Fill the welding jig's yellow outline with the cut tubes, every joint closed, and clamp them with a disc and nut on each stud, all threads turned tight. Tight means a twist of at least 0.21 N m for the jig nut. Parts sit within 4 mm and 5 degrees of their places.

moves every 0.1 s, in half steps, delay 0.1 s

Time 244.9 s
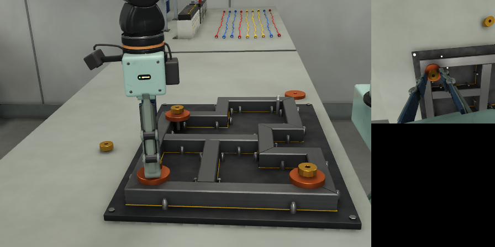C522 R482582415499600500486500599039e547456439

hold
hold
hold
hold
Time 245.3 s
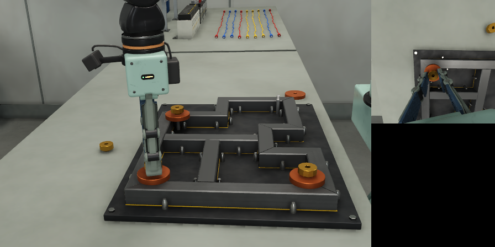C522 R482582415499600500484500599029e547456439

hold
R500500500499526498500
R500500500499570498500
R502500499500602500500
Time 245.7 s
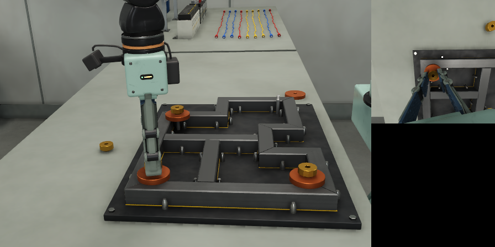C522 R482582415500600499499501600028e547456437

R502500499500612500500
R502500499500612500500
R502500499499612498500
R501500497499610498500
